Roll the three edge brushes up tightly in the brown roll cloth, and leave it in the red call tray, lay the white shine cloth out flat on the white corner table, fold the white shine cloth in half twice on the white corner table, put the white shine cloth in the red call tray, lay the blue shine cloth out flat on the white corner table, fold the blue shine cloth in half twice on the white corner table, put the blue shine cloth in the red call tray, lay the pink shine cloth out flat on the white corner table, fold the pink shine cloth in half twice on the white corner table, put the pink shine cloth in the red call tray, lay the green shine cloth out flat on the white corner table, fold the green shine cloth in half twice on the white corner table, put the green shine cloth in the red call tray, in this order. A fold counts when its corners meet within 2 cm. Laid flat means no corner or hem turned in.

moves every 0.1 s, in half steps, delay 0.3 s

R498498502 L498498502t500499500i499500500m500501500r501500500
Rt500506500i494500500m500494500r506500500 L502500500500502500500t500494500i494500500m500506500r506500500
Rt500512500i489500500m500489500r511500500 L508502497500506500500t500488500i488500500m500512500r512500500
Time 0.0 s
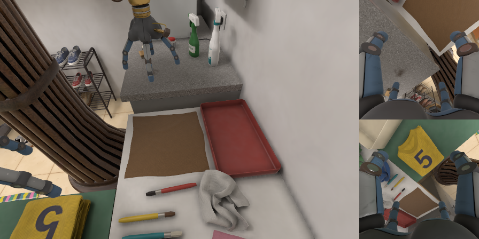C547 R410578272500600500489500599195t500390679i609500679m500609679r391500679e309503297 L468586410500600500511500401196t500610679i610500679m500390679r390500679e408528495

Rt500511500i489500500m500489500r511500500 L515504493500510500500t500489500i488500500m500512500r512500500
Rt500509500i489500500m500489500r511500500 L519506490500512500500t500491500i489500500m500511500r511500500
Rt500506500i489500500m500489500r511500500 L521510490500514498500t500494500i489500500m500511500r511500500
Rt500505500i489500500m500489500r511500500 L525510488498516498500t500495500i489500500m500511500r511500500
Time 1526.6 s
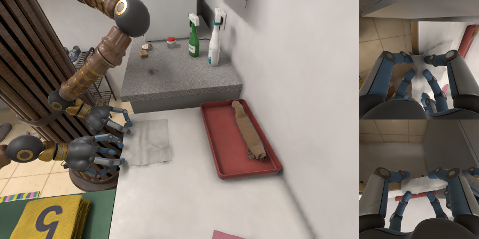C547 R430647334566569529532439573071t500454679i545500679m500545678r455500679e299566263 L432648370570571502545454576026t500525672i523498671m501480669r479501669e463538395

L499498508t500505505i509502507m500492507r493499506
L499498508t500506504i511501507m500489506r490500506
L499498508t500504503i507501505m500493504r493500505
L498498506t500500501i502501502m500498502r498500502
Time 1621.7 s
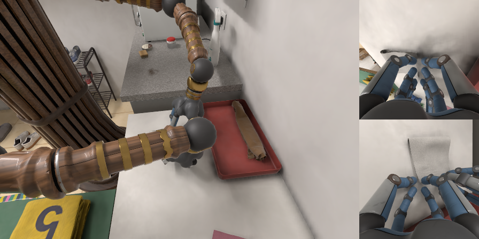C547 R495640334476590537578494563024t500478679i522500679m500521679r478500679e413555276 L496640359469592476565539565024t500522679i522500679m500478679r478500679e491546473

R502494498496500494500 L504494504504500494500
R500488494494500494500 L502488504504502494500
R499480490494498494500 L501482508504502494500
R499474490494498494500 L501474510506500494500e505474492
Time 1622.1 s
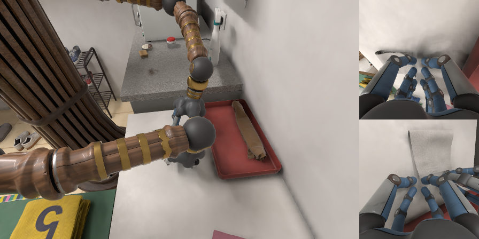C547 R497640333481591536578491562024t500478679i522500679m500522679r478500679e412555275 L499640359473593476567536565025t500522679i522500679m500478679r478500679e492544473

R497470490492498495500e503474492 L501470512506500494500e504468494
R499468488492498495500e501470492 L499468512506502496500
R499468488492500497500 L499468512504502496500
R499472490494500496500 L499470510504502496500
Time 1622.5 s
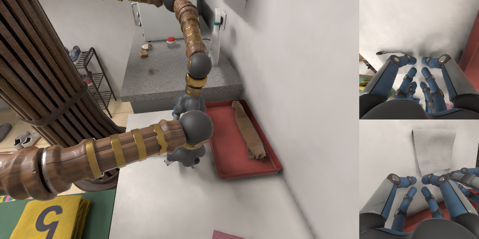C547 R497636330484594532577491564025t500477679i523500679m500522679r477500679e411550272 L499636360478595480569530566026t500523679i523500679m500477679r477500679e493538473

R500476494496498496500 L501476510504500496500
R500482494496498498500 L498484506
L498490504
L498496502502502500500
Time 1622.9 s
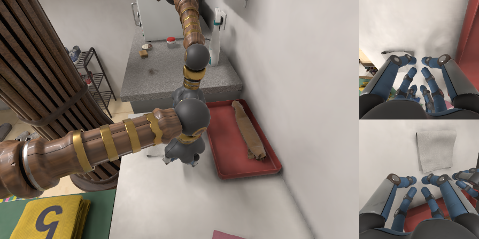C547 R497629327488596526576492565026t500477679i523500679m500522679r477500679e410545270 L500630363481597483571525566026t500523679i523500679m500477679r477500679e493532474

hold
L498500502500500500500
R496498500500500498500t500498500i502500500m500502500r498500500 L498498502t500502500i502500500m500498500r498500500
R491496493500500494500 L494498502500498496500t500507500i507500500m500493500r493500500
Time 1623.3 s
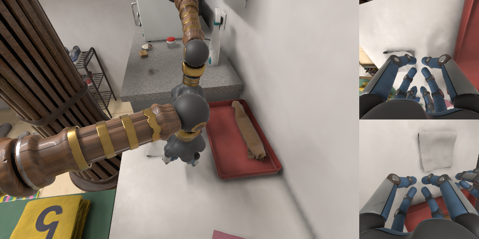C547 R497628327488596525575493565026t500477679i523500679m500522679r477500679e410544270 L500628363482597484572524566026t500523679i523500679m500477679r477500679e493532473

R485496483499498492500m500502500 L490498501502498494500
R480498474499496488500 L488498499503498492500
R476498472499496484500e458500471 L486498497505498490500i502500500
R471498468499496482500 L484498499505496488500e502476478
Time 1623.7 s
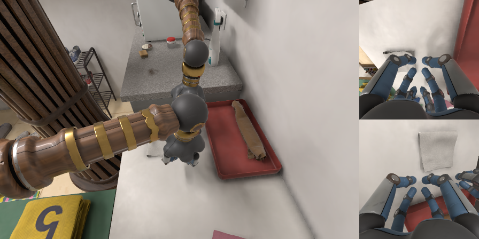C547 R497628325490596524575491565029t500476679i524500679m500524679r476500679e407545267 L499628363483597484571523566034t500527679i526500679m500474679r474500679e494531473

R470496470499494482500 L482498501505496490500t500502500i502500500m500498500r498500500
R468498476499494482500 L482498499505498490500t500508500i508500500m500492500r492500500
R467498483497494482500t500498500i502500500m500502500r498500500 L480498496505498490500t500513500i513500500m500487500r487500500
R461500491497494482500e442506479 L475500494505498490500t500516500i517500500m500483500r483500500
